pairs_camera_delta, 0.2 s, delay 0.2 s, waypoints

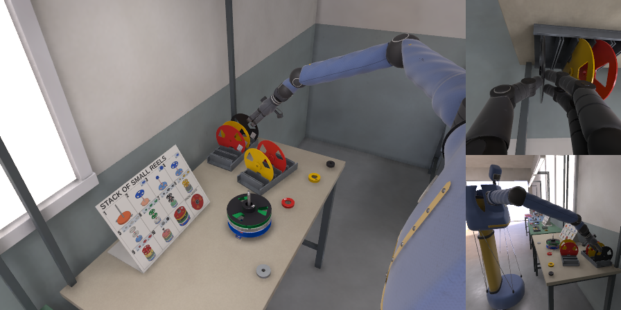R 105 -179 1753, -54 46 70, -51 48 -71, 0, tips 0 -12 177, 15 10 178, -15 10 179. Base. Camera 1040, -4 -81 -58

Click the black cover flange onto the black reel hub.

position x=+4 y=-15 z=-14 rotation rx=-0.2 ry=+0.0 rz=-0.5 grip=-1 thumb thumb_x=+0 thumb_y=+31 thumb_z=-17 index index_x=+0 index_y=-22 index_z=-11 middle middle_x=+0 middle_y=-24 middle_z=-13 | base forward=+0 left=+0 turn_left=+0.0
